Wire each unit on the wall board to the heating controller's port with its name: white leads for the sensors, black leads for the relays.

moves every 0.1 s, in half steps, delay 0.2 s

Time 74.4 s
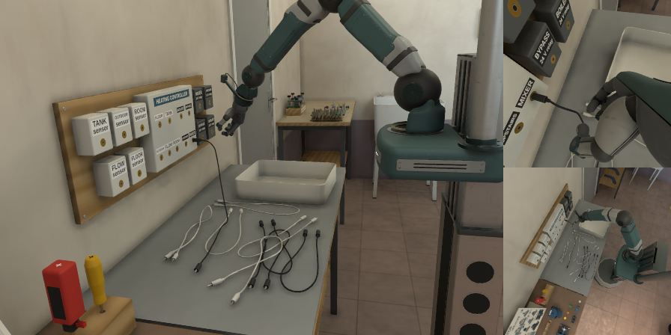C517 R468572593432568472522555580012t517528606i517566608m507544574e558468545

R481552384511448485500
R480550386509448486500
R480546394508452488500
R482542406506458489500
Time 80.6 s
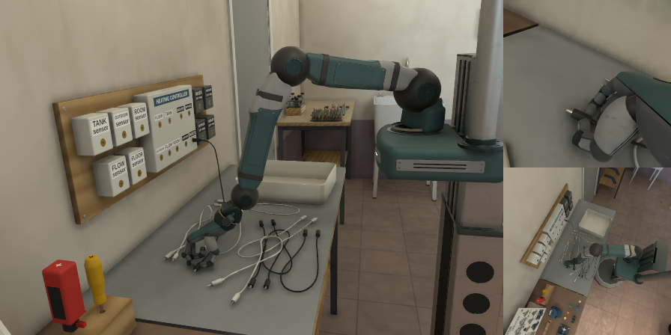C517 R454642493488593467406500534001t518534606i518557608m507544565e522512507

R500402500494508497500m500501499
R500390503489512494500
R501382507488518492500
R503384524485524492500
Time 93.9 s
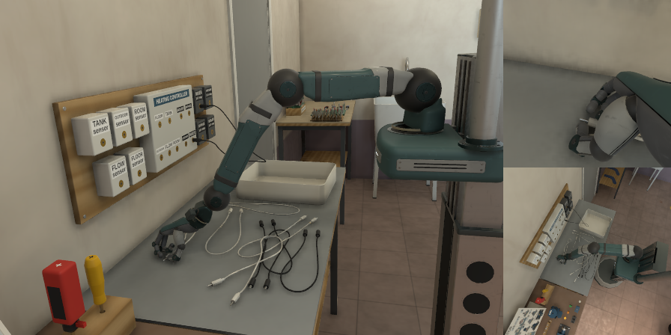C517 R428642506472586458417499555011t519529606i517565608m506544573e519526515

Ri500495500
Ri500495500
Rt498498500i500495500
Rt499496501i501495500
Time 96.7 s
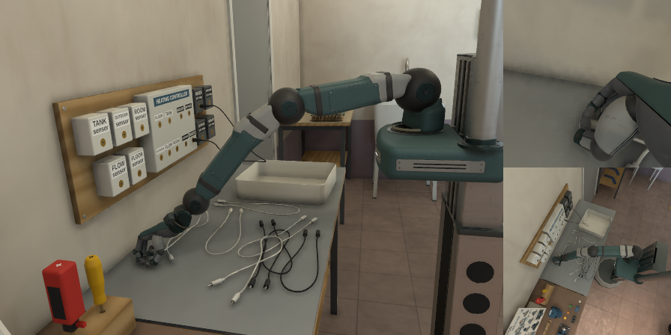C517 R415643499473586457415500553000t518537606i519551607m506544565e519539512

R520502531t500495500i499506500
R508500512t499489502i498514500m500499503
Rt499491502i498515500m500498504
Rt499501501i500499501m500499509
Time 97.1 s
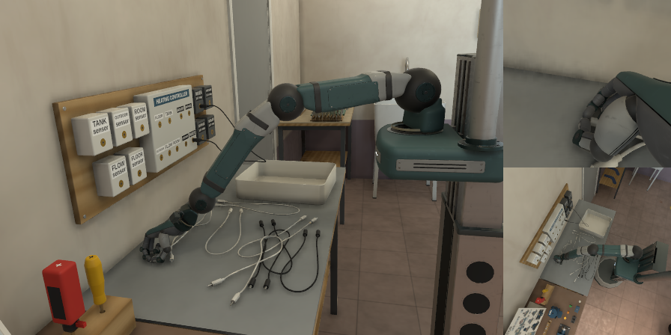C517 R419643505472586458416500555000t518534605i519553607m506544565e519535514

Ri500497501
hold
Rt500504500i501495500
Ri501494500
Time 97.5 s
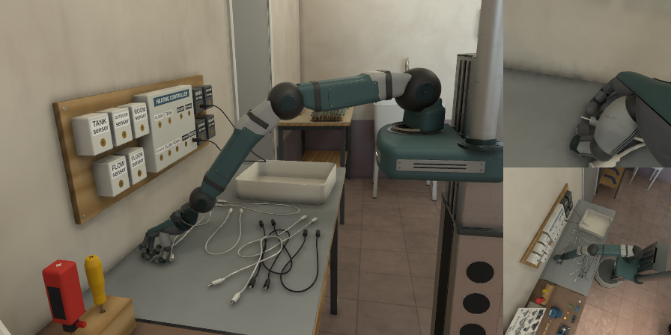C517 R419643505472586458417500555006t517530607i518560608m507543571e519535514

Rt501503500
Rt500503499i500494499
R501506499500500500500t500503499i500496499
Rt500503500i500499500
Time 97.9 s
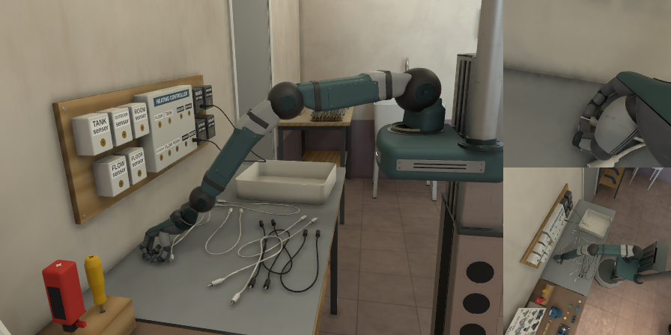C517 R419643505472587458416500555000t518534607i519555608m507543572e519535514

Rt500503500
Rt500504500
Rt500501499i501497499
Rt500503498i501494497m500501499
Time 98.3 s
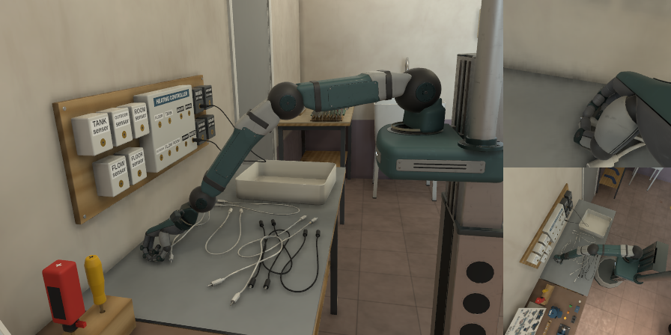C517 R419643506472587458416499555000t518538607i519554609m507543572e519535514

Rt500505496i501492495m500500497
hold
Rt501507496i502493496m500500497
Rm500500497
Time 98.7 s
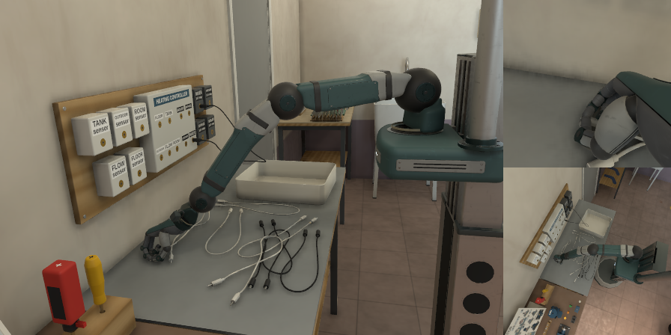C517 R419643506472587458416499555000t518538606i519551607m507543570e519535514

Ri501493497m500500497
Rm500500497
Rt501505497i497494496m500500497
Rt501506497m500500497
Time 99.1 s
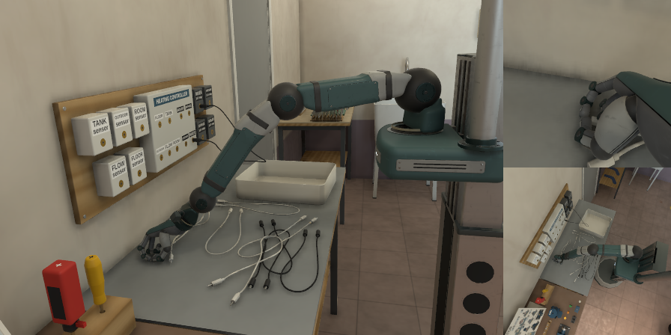C517 R419643505472586458416500555000t517539606i523551608m507543567e519535514

Rt502506497i500493495m500501498
Rt501504498i499494496
Rt500501499i498498499m500500501
R503502503t500498500i498502500
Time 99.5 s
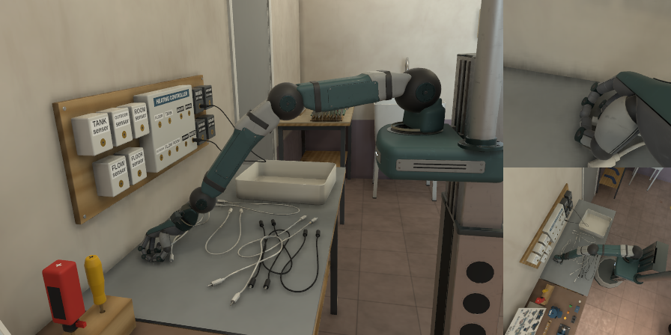C517 R419643505472587458416500555000t518539605i524551608m507544564e519535514

R513502520499504499500t500496500i500504500
R522504534499506499500t500494500i501507500m500500501
R516502523t499488501i500515500m500499505
Rt498487502i498511500m500500506
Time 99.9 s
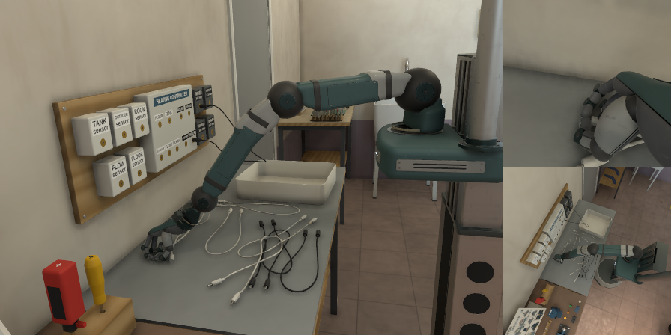C517 R421643508472587459418500557000t518537605i522553608m507544565e519534515

Rt498488502i497506500m500500503
Rt500501502i497495500m499501507
Rt500503501i498495500
Rt500504500i499495500
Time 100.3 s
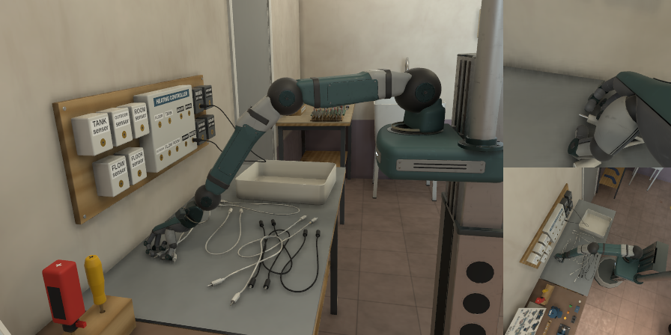C517 R422643510471587459418500557014t518524606i519564608m507543569e519532517

Rt500504499i500497500m500500503
R501506499500500500500t500504499i500499499
Rt500504500i500500499
Rt500504500
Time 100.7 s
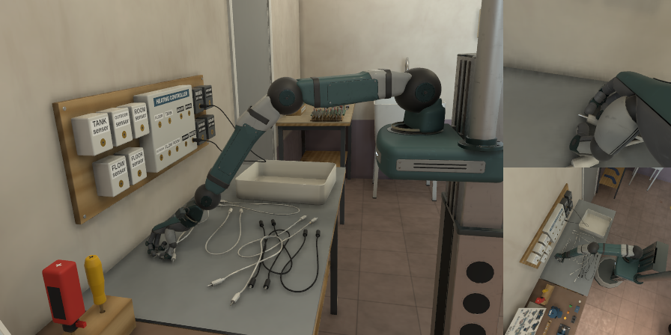C517 R422643510471587459418500557007t518529607i518560609m506543572e519532517

Rt500504500
Rt500504500
Rt500503500
Rt500502500
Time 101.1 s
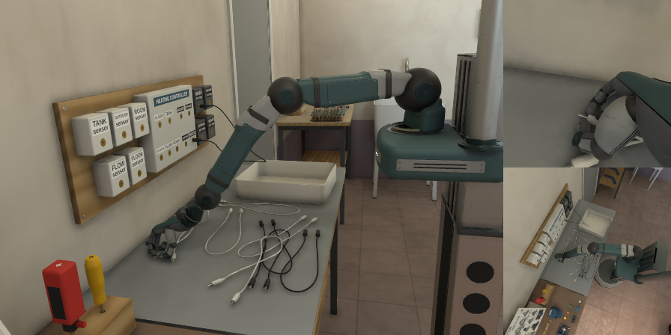C517 R422643510471587459418500557002t518535607i518561608m506543572e519532517

Rt500502500
Rt500497500
Rt500500498i500497498m500500501
Rt501503497i501494497m500500498
Rt501506497i501493497m500500497
R500506497m500500497
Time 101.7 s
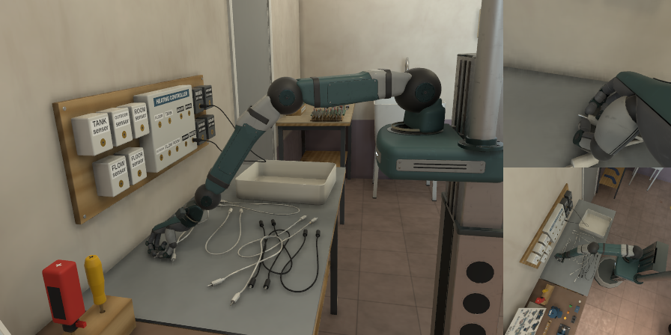C517 R422643510472587459418500557000t518536605i518559607m506543571e519532517

Ri501495498m500500497
Rm500500497
Ri501495498m500500497
Rt500504498m500500497
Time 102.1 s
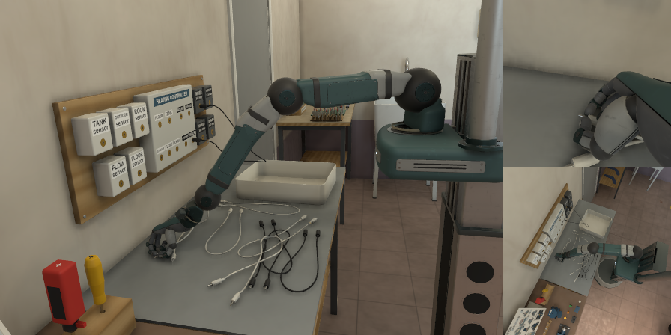C517 R422643510472587459418500557000t518537605i519558606m506543568e519532517

hold
hold
R500500500m500501498
R500492500
R499470499
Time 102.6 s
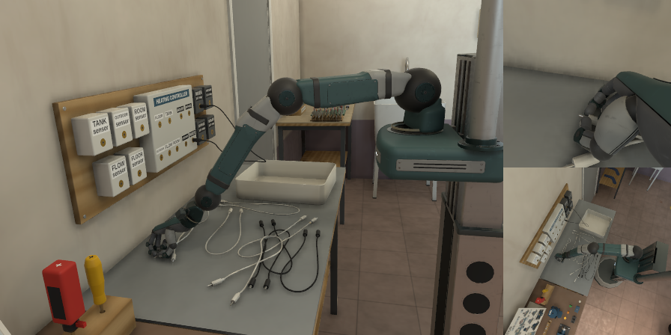C517 R422643510471587459418500557000t518538604i519557606m506543564e519532517

R501446501497502500500t500504499i500496499m500501500
R512428516490512498500t500502500i500498500m500501500
R522418534480524496500t500500501i500500501
R533420548472536493500m500500501
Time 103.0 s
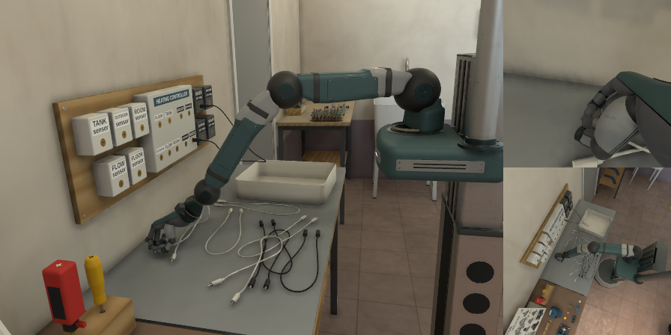C517 R422635511471586458419501559000t518540604i519554606m506545563e520521517

R541428557468544491500t500501500i500499500
R545432562465546491500t500502499i500498499
R545434562465548494500t500503498i500497498
R544434560465550494500t500504498m500500499
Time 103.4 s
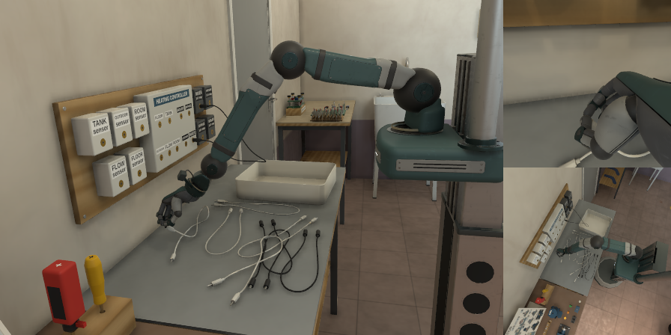C517 R429620520463579451435516574000t518540605i519555607m506545563e523507521

R544432560466550493500i501496498
R545432559468550494500
R547434560469550496500t501505498i501495497
R545434559469550496500
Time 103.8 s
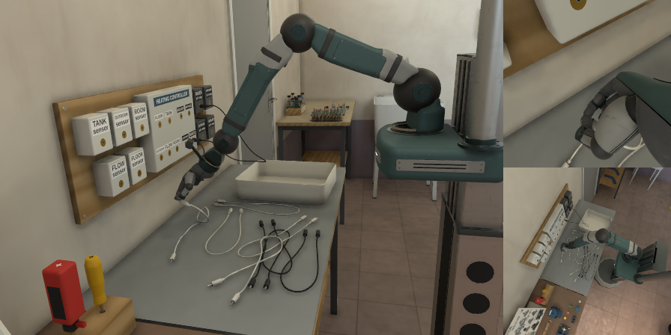C517 R439603534445566449470542586000t518540604i519554607m506545563e533487527

R543432559469552496500
R535434560470550497500i501494497
R520442558473546497500
R482464549482532498500
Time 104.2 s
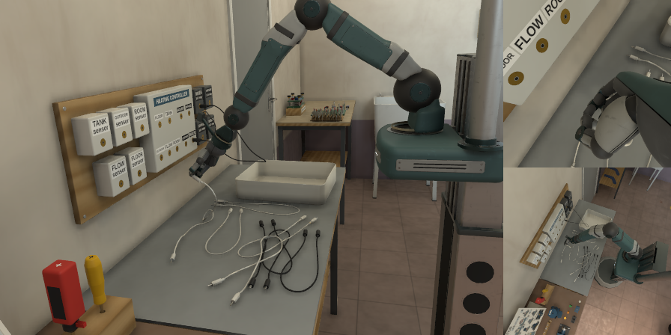C517 R448589547429556458503562579000t518541605i519554607m506545563e543475531

R449486536490516498500t501504499i501496498
R444498524t501503499
R458500516t501504498
R481500509t500503499
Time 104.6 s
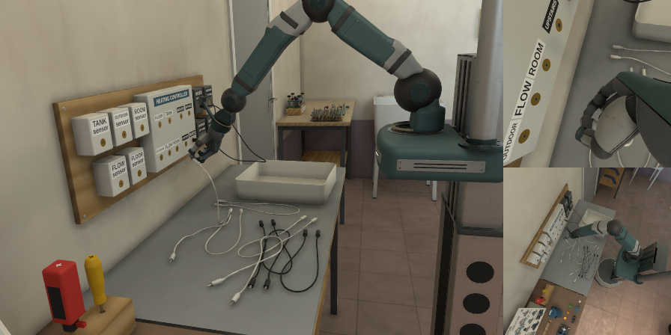C517 R442582556422553467519570569000t518541605i519554607m506545563e542477533

R494500503t500501500i500498499
Rm500500501
Rm500500502
R506498500
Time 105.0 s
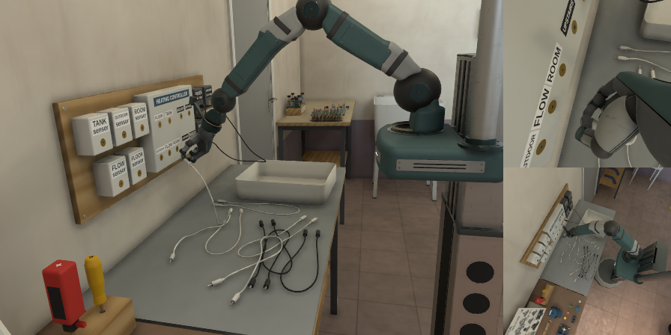C517 R438582557422553467519570569000t518540605i519554607m506545563e541479533

R524498494
R543502485500498500500
R545512470506488500500
R532526455513476499500t501502499i501497498m500500501
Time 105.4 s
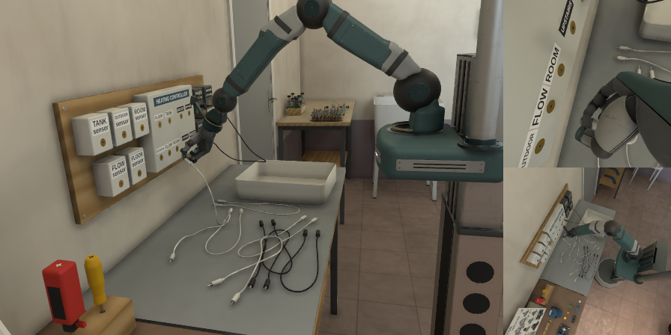C517 R440582557422553467518570569000t518540605i519554607m506545564e542477533

R500540443520462498500t501503499i501496498m500499500
R473550435524452497500t500502499m500500499
R462554432528448499500i500497498
R459554432530446500500m500501500
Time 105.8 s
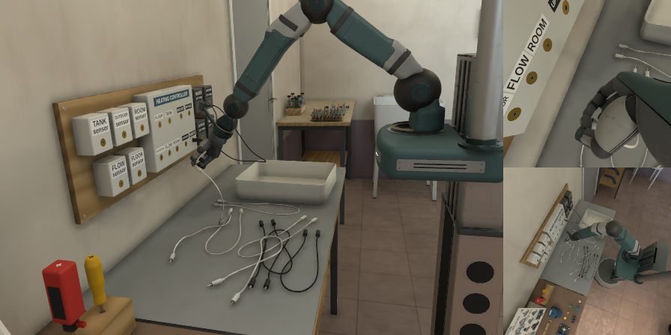C517 R446587548428557459506564577000t518540605i519554607m506544565e542476530

R461554430530446500500t500503499i500496498
R461554430528448501500t501504498m500500499
R459554429528448501500t501505498i501495497m500500499
R459554429530448503500t501505497
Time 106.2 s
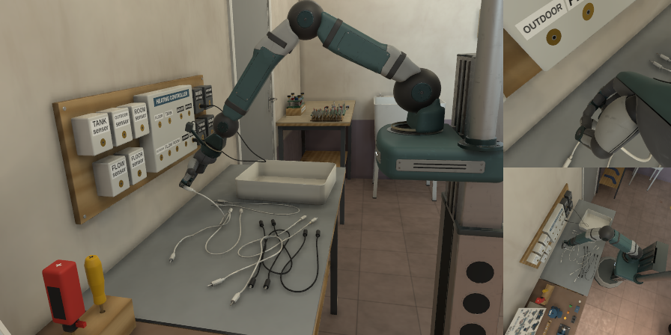C517 R438601531451569447469543585000t518540606i519554607m506545564e531489525

R461554427530448503500t501506497i502494496
R461554427531450504500
R461554427529450506500i501493496
R461554427531450507500
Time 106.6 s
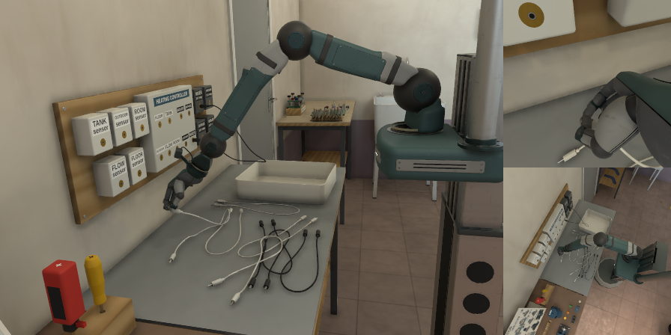C517 R430613515471581449437525574000t518541606i520554607m506545563e524503518

R462552429531450507500
R466550433529454506500
R474552445521464505500
R481552461515476505500
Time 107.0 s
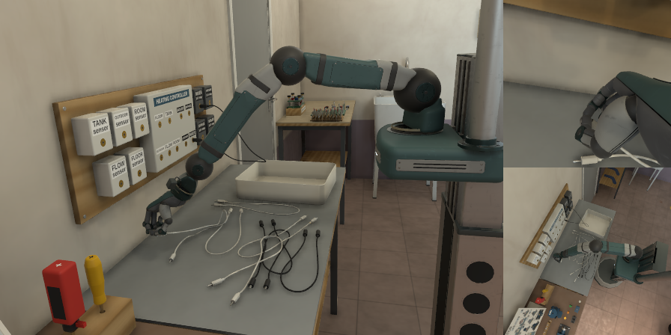C517 R422626501485591461413507549000t518540606i519554608m506545563e520518511

R490548480508486503500
R496542493t501505497i501494496
R499536499t501503499i501497498
R500532500t500502499
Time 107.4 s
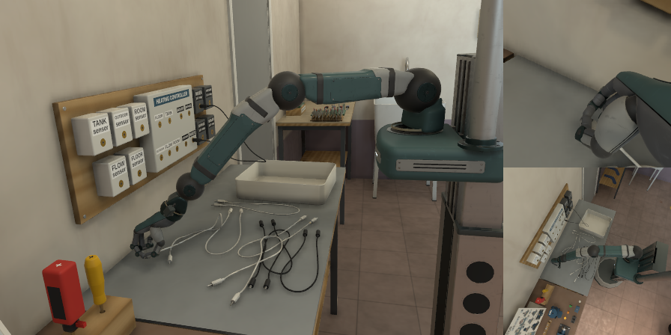C517 R419637494489594468406501535000t518540606i519554608m506545563e519531509

R500520500m500500501
hold
Rm500500502
hold
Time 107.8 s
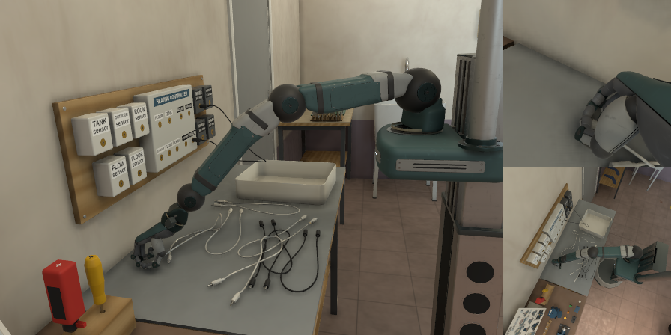C517 R419642494489594468406501535000t518540606i519554608m506545563e519536509

hold
Ri500498499
Rt500501500i500499500
Rt500499500i500501500
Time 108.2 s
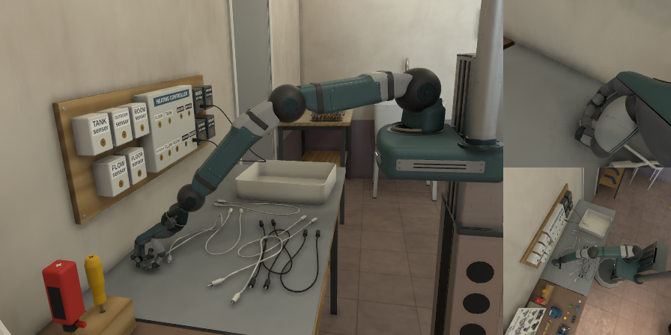C517 R419642494488594468406500535000t518540606i519554608m506545565e519536509

Rt500496500i500503500
Rt500494500i500506500
Rt499485501i498515500m500499504
Rm500499505
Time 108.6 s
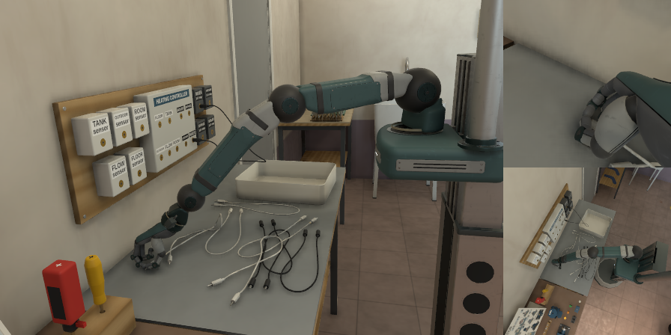C517 R419642494488594468406500535000t518538606i519555608m506545565e519536509

Rt499490501m500500506
Rt499496500m500500505
Rm500500504
R501496501t500501499i500499500
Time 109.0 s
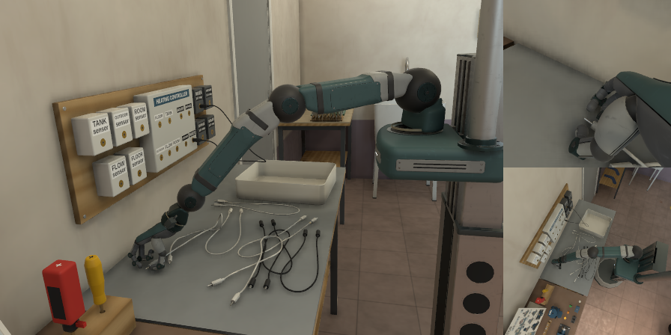C517 R419642494488594468406500535017t517525607i517569608m506544571e519536509

R501478501t500504499i500497499m500499500
R505458506499502501500t501503500i500497500m500500501
R524450524494508503500t500502499i500498499m499500500
R542454543491516505500t500501500i500499500m500500501
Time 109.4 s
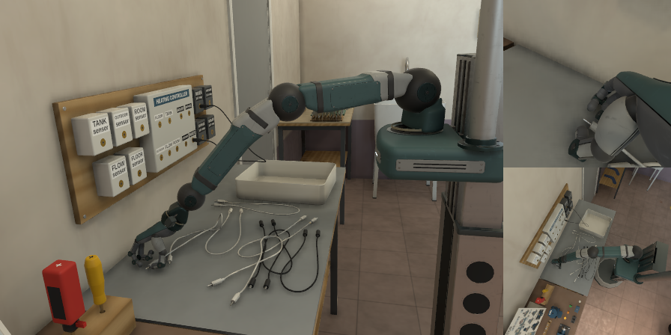C517 R419640494488594468406500535016t517525606i517569608m506544574e519534509

R551462551488520505500i500498500
R551470551488520505500i500499501
R539480540491516505500t500501500i500498500
R527488527494510503500t501500500i500500501
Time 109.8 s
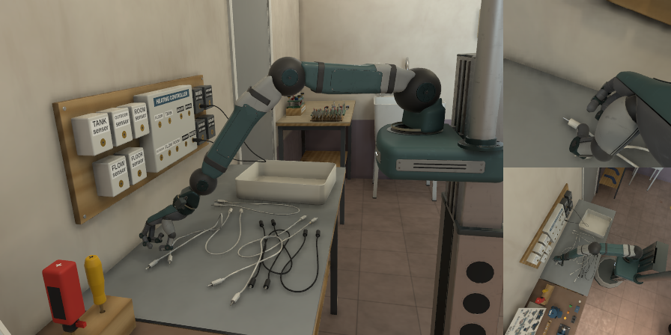C517 R428629503480591463411499546012t517528606i517566607m506543574e521514514

R513494515497506500500i500501500
Ri500501500
hold
hold
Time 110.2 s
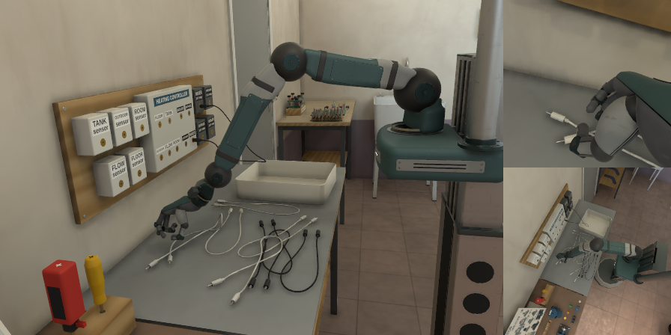C517 R432627508476589461415500552011t518528606i517566608m506543574e522510515

R486514491497502503500
R471530480493504504500t500501500i500499500
R460544471491504505500
R457548471490504507500
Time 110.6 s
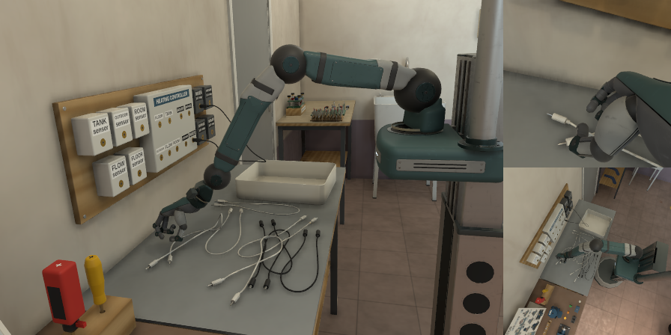C517 R430629506475588460415500553012t518528606i517566608m506543574e522512515

R470544479491504505500
R481540488
R492532494497502503500
R499526499
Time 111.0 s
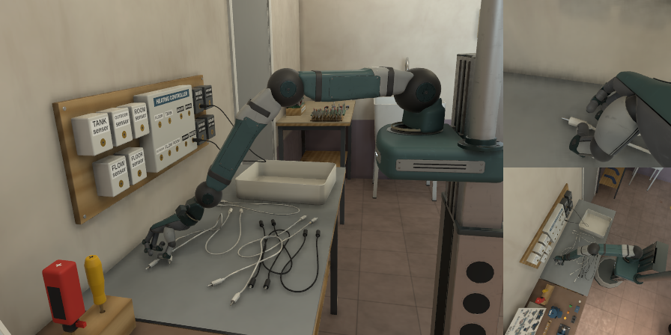C517 R423638501471585456417500555011t518529606i517565608m506543574e519526512

R501514501
R500504503
hold
Rt500504500i501495500
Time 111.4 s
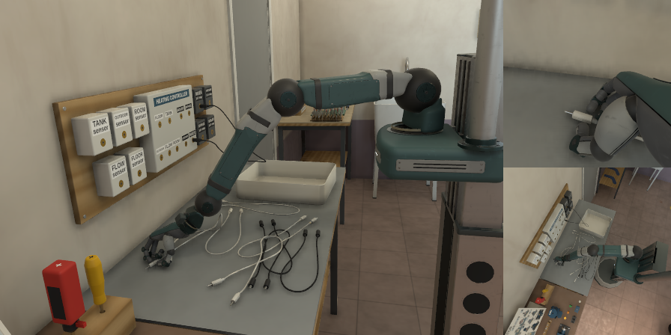C517 R422643500470584455417500556011t518529606i517565608m506543574e519532512

hold
Rt500504500i501495500
Ri500495500
Rt500502500i500495500
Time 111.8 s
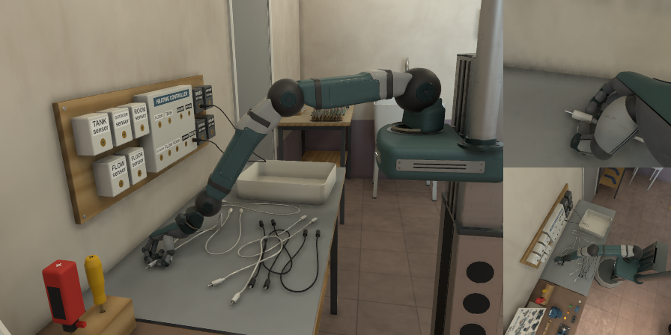C517 R422643500470584455417500556005t518532606i518561608m506543574e519532512

Rt499498500i500495500
Rt500498500i500499500
Rt500501498i500498498m500500499
Rt501505498i501496497m500500497
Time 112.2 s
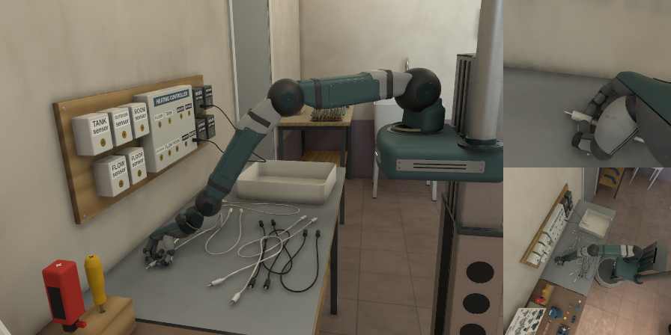C517 R422643500470584455417500556003t517532607i518557608m506543574e519532512

Rt501506497
Rt501506498i501495498m500500497
Rt500506498i501495498m500500497
Ri501494498m500500497
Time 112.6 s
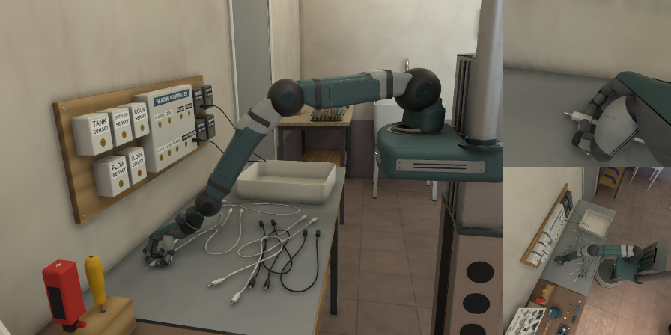C517 R422643500470584455417500556001t518534605i519556607m507543572e519532512

Rm500500497
Rt501506497i501493497m500500497
Rt501507497m500500497
Rm500500497
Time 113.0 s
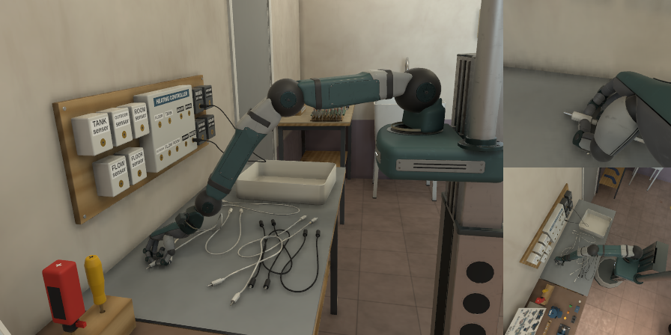C517 R422643500469584455417500556000t518534606i519556608m507544568e519532512

Rm500500497
R500498500
R500494500
R500478500m500501499
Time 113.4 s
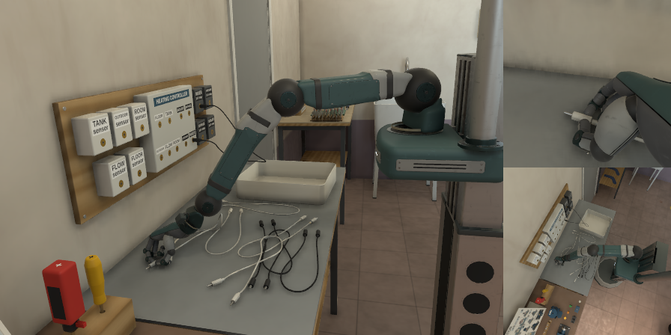C517 R422643500470584455417500556000t518534606i519556608m507544564e519532512

R500456500
R506436513496506498500
R517422531487518495500
R529420550476530492500
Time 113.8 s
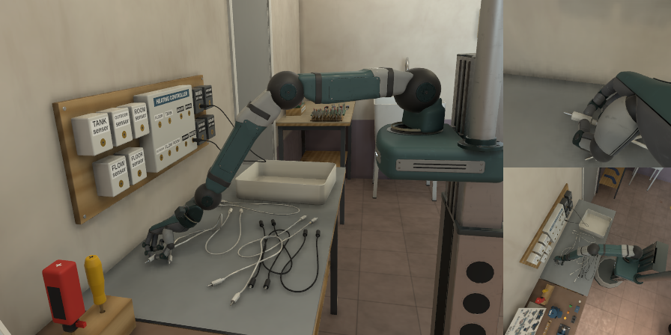C517 R422634501469583455418501557001t518534606i519556608m507544563e520524513

R539426567469540490500
R545430576466546490500
R546430577465548491500
R547432576466548493500
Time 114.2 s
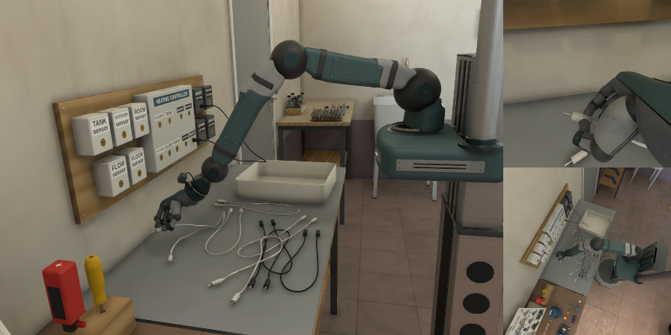C517 R429620512462577448434516573001t518534606i519556608m507545563e522509517

R546432574468548491500
R545432576468548491500
R545432576469550493500
R546432574468550494500
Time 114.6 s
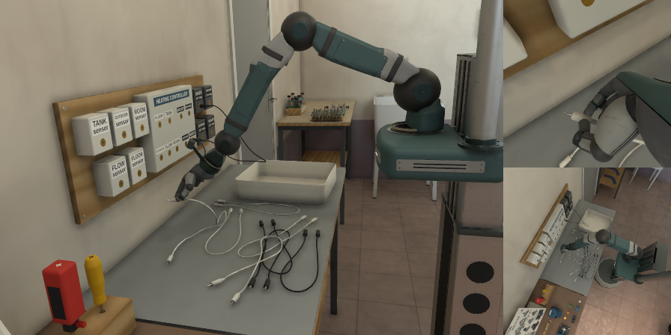C517 R439602530445565448468542585001t518534606i519556608m507545563e532488525

R546432574469552496500
R539434575471550494500
R528438575472548496500
R497456562479538498500
